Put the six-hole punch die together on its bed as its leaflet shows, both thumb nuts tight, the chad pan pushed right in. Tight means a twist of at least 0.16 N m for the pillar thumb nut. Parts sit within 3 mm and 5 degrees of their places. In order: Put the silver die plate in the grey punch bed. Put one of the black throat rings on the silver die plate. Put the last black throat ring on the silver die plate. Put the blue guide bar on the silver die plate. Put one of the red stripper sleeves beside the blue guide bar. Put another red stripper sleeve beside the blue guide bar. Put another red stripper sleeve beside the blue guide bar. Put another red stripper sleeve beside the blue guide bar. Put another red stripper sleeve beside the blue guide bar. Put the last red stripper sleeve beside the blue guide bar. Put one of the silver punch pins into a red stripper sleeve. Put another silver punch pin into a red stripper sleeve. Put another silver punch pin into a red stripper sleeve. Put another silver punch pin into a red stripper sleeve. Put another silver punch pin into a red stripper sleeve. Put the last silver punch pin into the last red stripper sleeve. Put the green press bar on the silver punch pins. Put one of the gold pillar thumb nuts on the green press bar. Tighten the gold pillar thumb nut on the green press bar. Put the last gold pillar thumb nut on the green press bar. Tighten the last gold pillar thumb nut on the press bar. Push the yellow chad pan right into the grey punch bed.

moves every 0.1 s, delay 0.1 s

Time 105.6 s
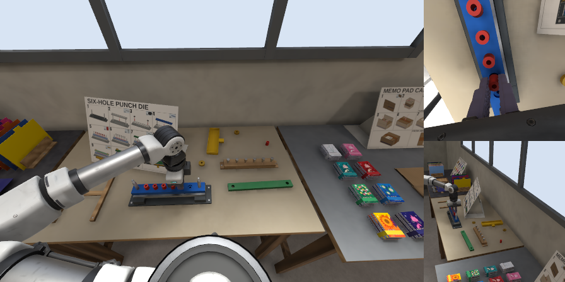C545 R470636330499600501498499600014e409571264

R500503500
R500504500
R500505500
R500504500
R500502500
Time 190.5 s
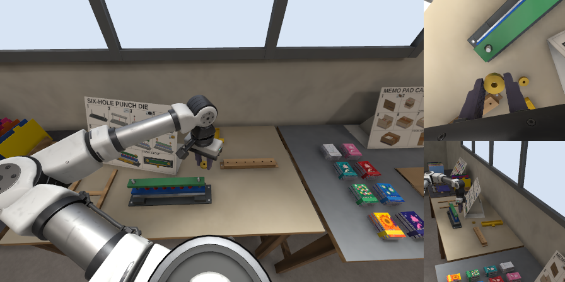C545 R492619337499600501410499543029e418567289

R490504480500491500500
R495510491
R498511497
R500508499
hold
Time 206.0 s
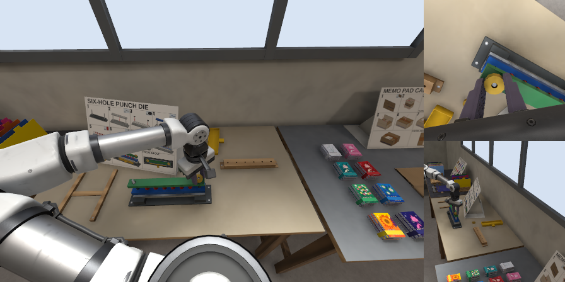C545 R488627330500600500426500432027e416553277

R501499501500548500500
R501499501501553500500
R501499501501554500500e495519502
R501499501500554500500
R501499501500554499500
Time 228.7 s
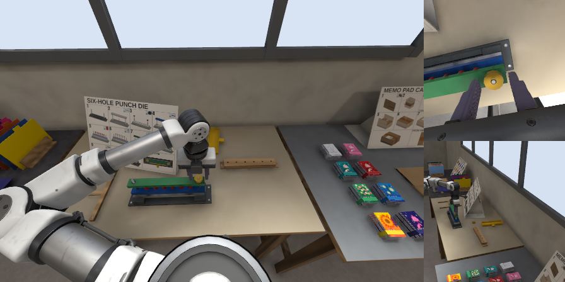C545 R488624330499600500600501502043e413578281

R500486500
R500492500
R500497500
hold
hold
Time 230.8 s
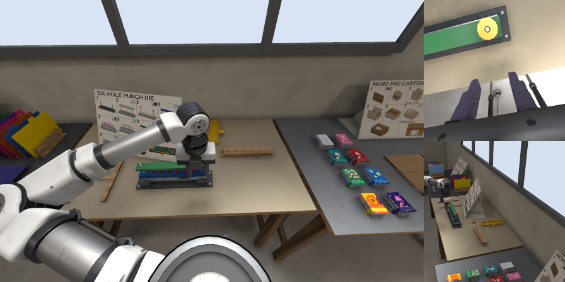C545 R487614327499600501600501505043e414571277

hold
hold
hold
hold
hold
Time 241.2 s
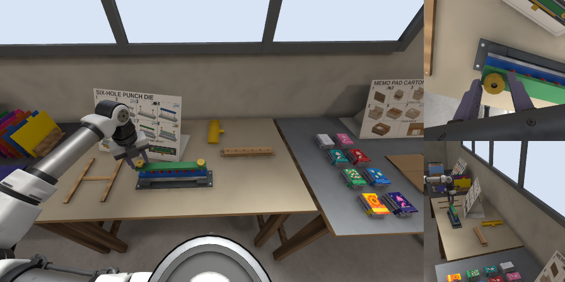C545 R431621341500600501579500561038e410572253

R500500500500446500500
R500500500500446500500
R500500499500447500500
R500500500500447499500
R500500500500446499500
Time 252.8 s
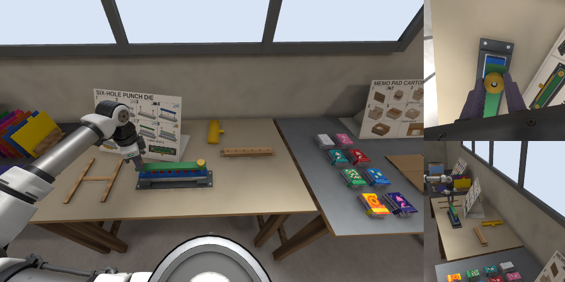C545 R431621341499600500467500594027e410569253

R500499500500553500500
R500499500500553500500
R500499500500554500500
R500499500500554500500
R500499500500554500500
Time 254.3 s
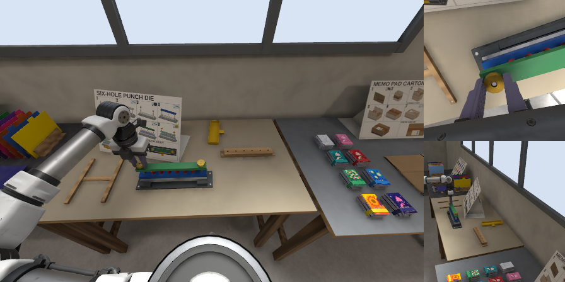C545 R431622341500600500600500495027e410575254

hold
hold
hold
R500501499500488500500e500505500
R500501499500467500500
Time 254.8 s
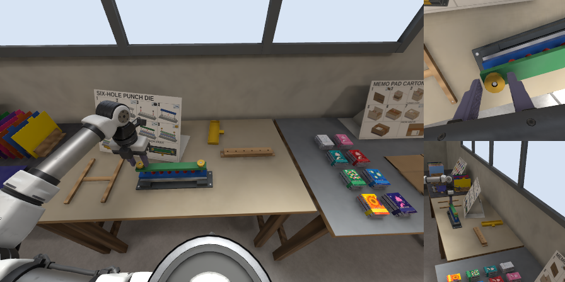C545 R431622341499600500600501497039e410574254

R500500500500452500500
R500499500500447500500
R500500500500447499500
R500501500500447499500
R500500500500446500500
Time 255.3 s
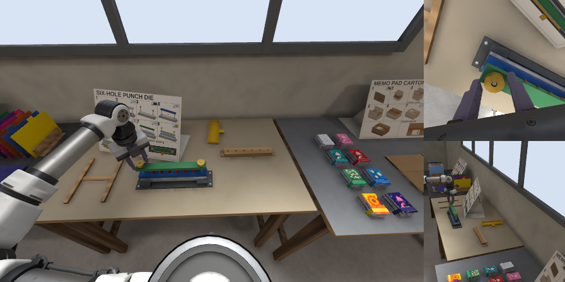C545 R431621341500600501566500575039e410573253

R500500500500446500500
R500500500500447500500
R500500500500447500500
R500500500500447500500
R500500500500446499500e500498499
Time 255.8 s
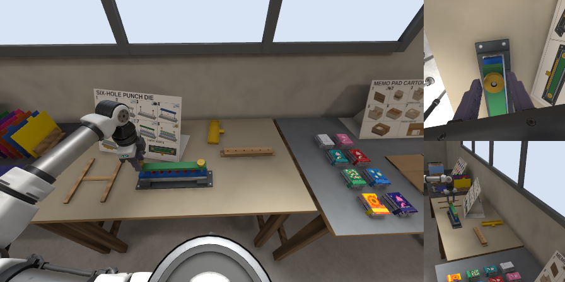C545 R431621341499600501474499597039e410570253

R500500500500446499500
R500500500500447500500
R500500499499447500500
R500500499500446500500
R500500500500446500500
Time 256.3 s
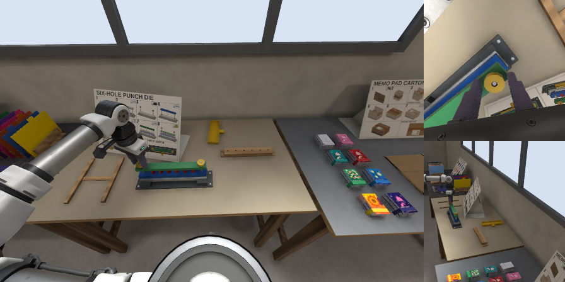C545 R431621341500600500405500532039e410567253

R500500500500447500500
R500500500500447500500e501495501
R500500500500447500500
R500500500500447500500
R500500500500446500500
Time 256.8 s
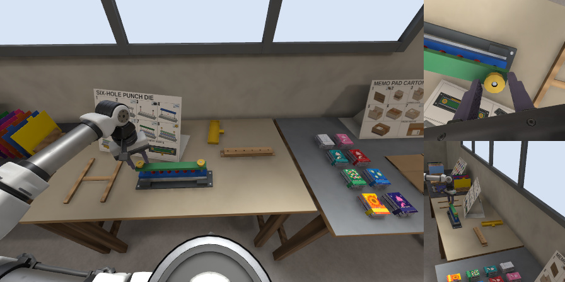C545 R431621341500600501420500439039e411564253

R500500500500446500500
R500500500500447500500
R500500500500459500500e501496501
R500500500500479500500
hold
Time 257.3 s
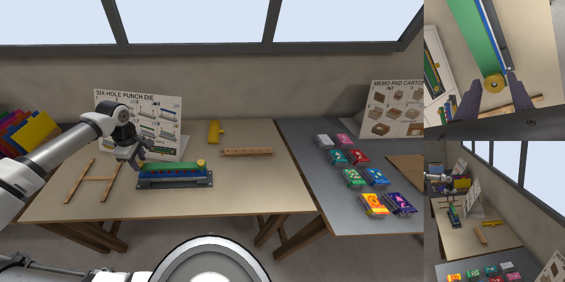C545 R431621341499600501494501400039e411559252

hold
R500499500500500500461
hold
hold
hold
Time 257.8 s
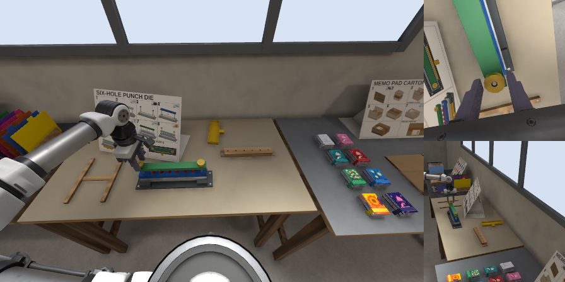C545 R431621341499600501496501400029e411560252

hold
hold
R500500500500512500500
R500500500500533500500
R500500500500548500500
R500500500500553500500
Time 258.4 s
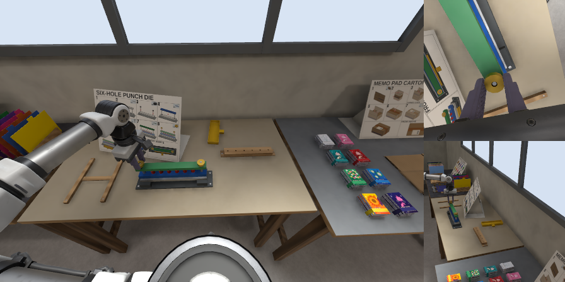C545 R431621341499600501474500403027e411560252

R500500500500553500500
R500500500500553500500
R500500500500553500500
R500500500500554500500
R500500500500554500500
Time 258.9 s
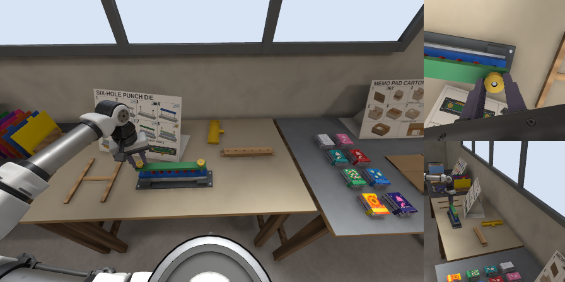C545 R431621341500600500406500467027e411564253

R500500500500554500500
R500500500500553500500e499509501
R500500500500553500500
R500500500500554500500
R500500500500554500500
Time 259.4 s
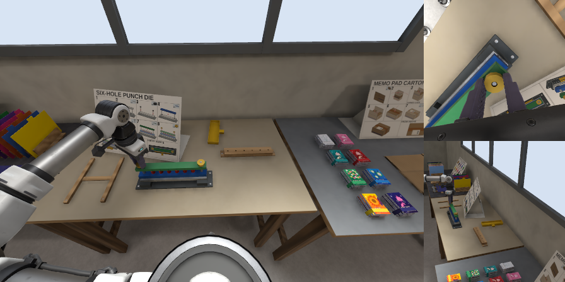C545 R431621341500600500420500560027e410568253

R500500500500553500500
R500500500500553500500
R500500500500554500500
R500500500500554500500
R500500500500553500500
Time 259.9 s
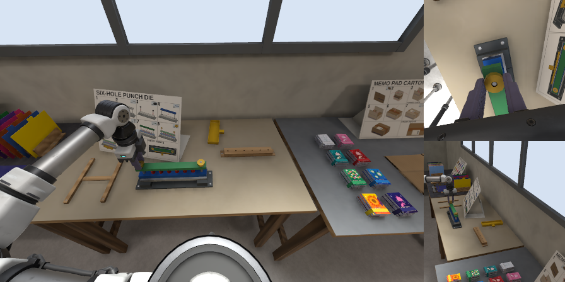C545 R431621341499600500506500600027e410571253

R500499500500553499500e499508499
R500499500500554499500
R500499500501554500500
R500499500501553500500
R500499500500553500500
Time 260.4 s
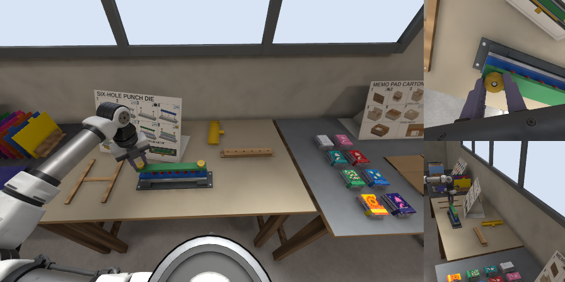C545 R431624341499600500586500551027e410576254

R500499500500542500500
R500499500500521500500
R500499500500506500500
hold
hold
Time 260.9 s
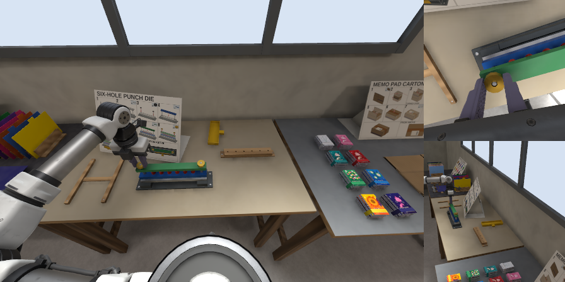C545 R431624341499600500600501496027e410576254

R500499500500500500512
hold
hold
hold
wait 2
R500500500500488500500
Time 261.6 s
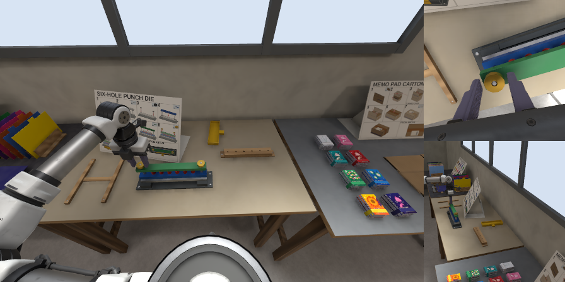C545 R431623341499600500600501495039e410576254

R500500500500467500500
R500500500500452500500
R500500500500447500500
R500501500500447500500
R500501500500447499500
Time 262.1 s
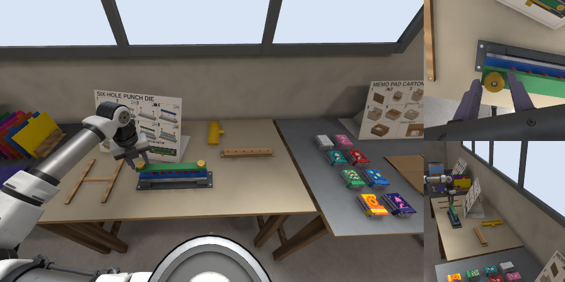C545 R431623341499600500585500553039e410575254

R500500500500446499500
R500499500500446500500e500499500
R500500500500447500500
R500500500500447500500
R500500500500447500500
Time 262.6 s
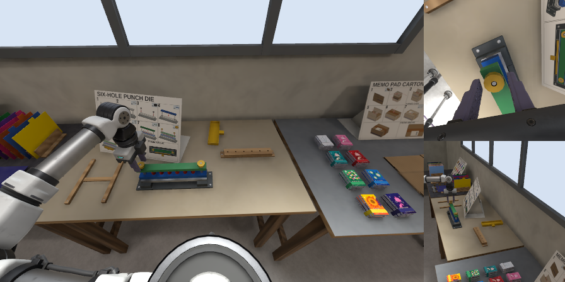C545 R431624342500600501503499600039e410574254

R500500500500446500500
R500500500500446500500
R500500500500447500500
R500500500500447500500
R500500500500446500500
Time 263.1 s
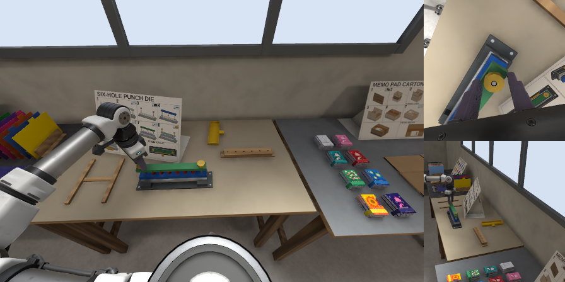C545 R431624342499600500419499558039e410571253

R500500500500446499500
R500500499500447499500
R500500499500447500500e500498498
R500500500500447500500
R500500500500446500500
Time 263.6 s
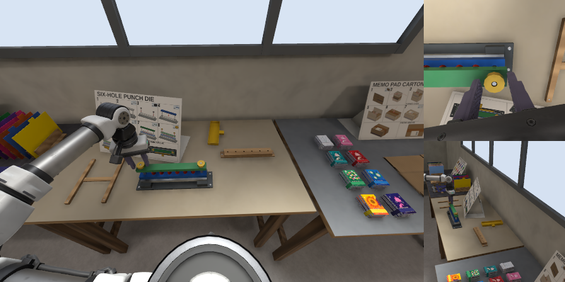C545 R431624341500600501406500465039e410568253

R499500500499446500500
R500500500499447500500
R500500501500447500500
R500500500500458500500
R500500499500479500500
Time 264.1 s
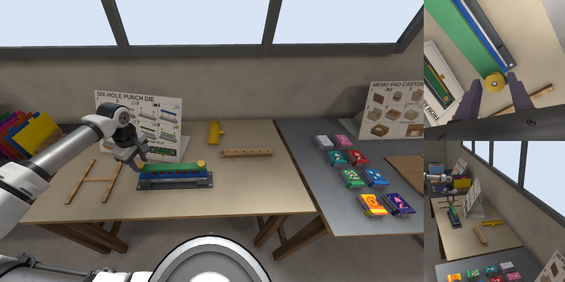C545 R431624342500600501477500403039e411564253

hold
hold
R500500500500500500461
hold
hold
hold
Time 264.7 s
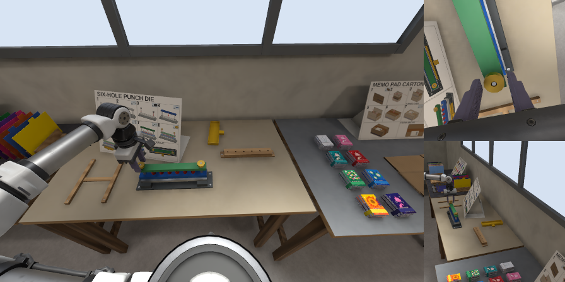C545 R431624341500600501496501400032e411563253

R500500500
hold
R500500500500512500500
R500500500500533500500
R500500500500548500500
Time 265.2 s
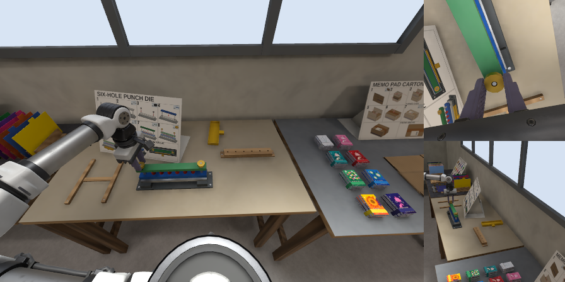C545 R431624341500600501483501401027e411563253

R500500500500553500500
R500499500500553500500e499509501
R500499500500553500500
R500499500500554500500
R500499500501554500500
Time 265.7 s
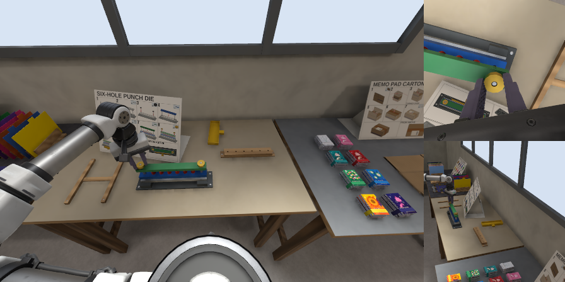C545 R431624341500600500410500457027e410567253

R500499500501553500500
R500499500500553500500
R500499500500554500500
R500499500501554500500
R500499500500554500500e499510500
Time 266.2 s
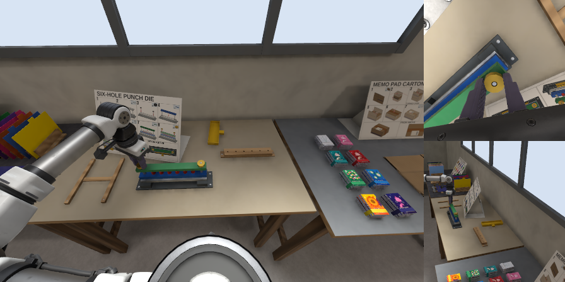C545 R431624341500600500415499552027e410570253

R500499500500553500500
R500499500500553500500
R500499500500554500500
R500499500500554500500
R500499500500553500500
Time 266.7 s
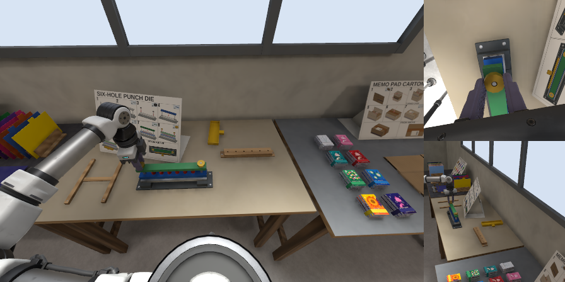C545 R431624341499600500496500600027e410573254

R500499500500553500500
R500499500500554500500
R500499500500554500500
R500499500500553500500
R500499500500553500500
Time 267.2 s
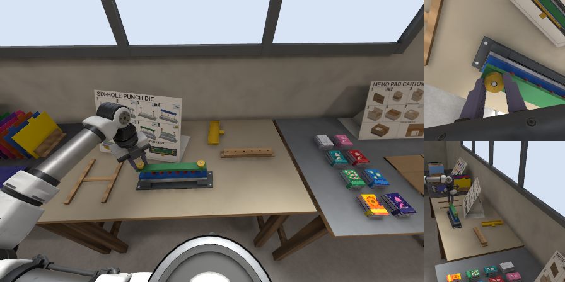C545 R431624341499600500581500559027e410575254

R500498500500554499500
R500498500500542499500
R500498500500521500500
Re500504501
hold
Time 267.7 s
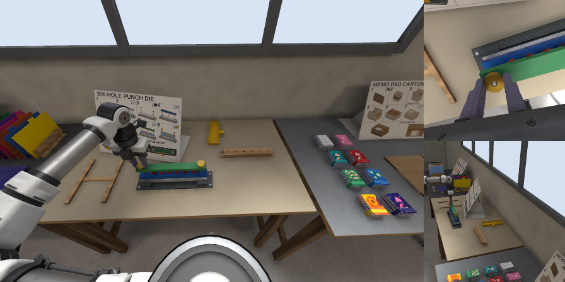C545 R431624341499600500600501496027e410575254

hold
hold
R500498500501500500512
hold
hold
hold
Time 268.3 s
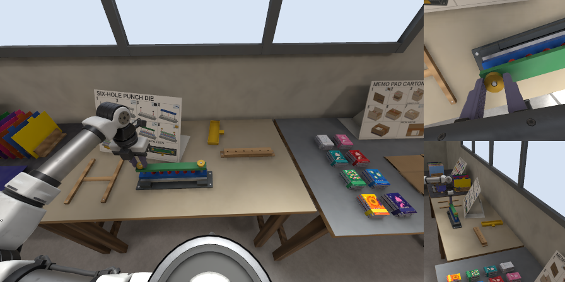C545 R431623341499600501600501496027e410575253

hold
R500501500
R500501500500488500500
R500500500499467499500
R500500500499452499500
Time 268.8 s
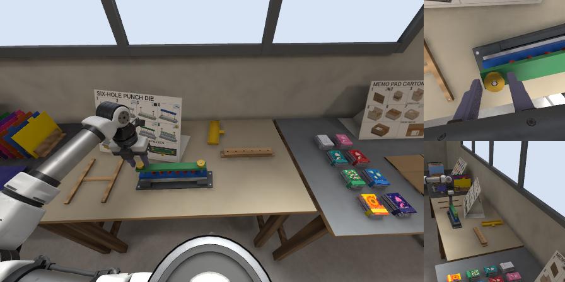C545 R431622341499600501600500508039e410575253

R500500500500448500500
R500500500500447500500
R500500500500447500500
R500500500500446500500
R500500500500446500500
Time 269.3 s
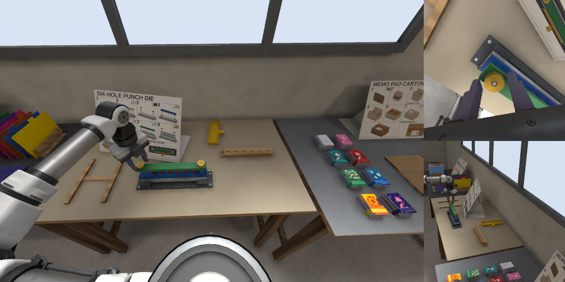C545 R431622341500600501550500586039e410573253

R500500500500447500500e500498500
R500500500500447500500
R500500500500447499500
R500500500500446499500
R500500500500446500500
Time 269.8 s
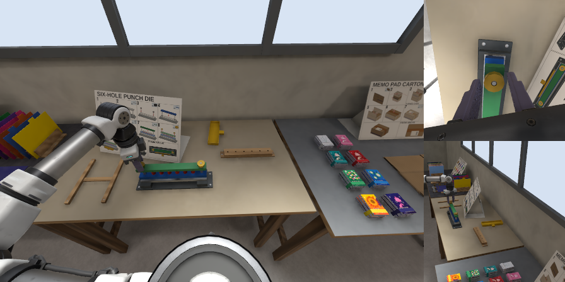C545 R431624341500600501456499590039e410572253

R500500500499447500500
R500500500500447500500e500498499
R500500500500446500500
R500500500500446500500
R500500500500447500500
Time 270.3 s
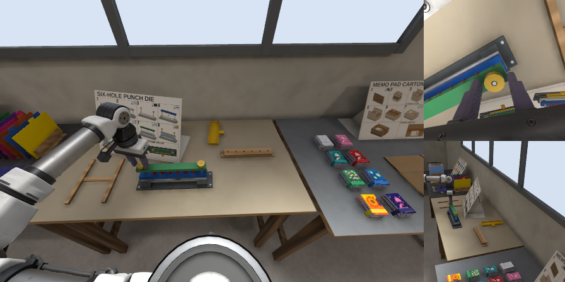C545 R431624341500600500401500513039e410570253

R500500500500447500500
R500500500500447500500
R500500500500446500500
R500500499500446500500
R500500500500447500500
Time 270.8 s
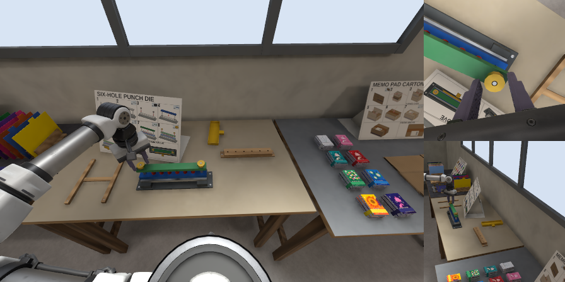C545 R431624341499600501434500425039e410566253

R500500500500447499500e501495500
R500500500499458499500
R499500500499479500500
hold
hold
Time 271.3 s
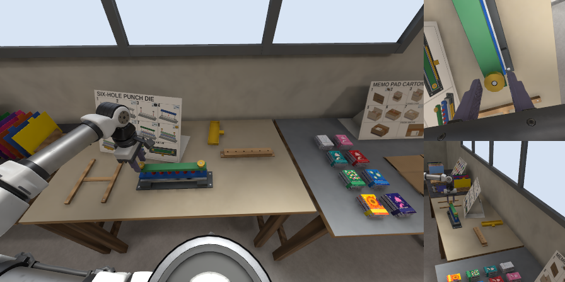C545 R430624342500600500496500400039e411563253

R500500500500500500461
hold
hold
hold
hold
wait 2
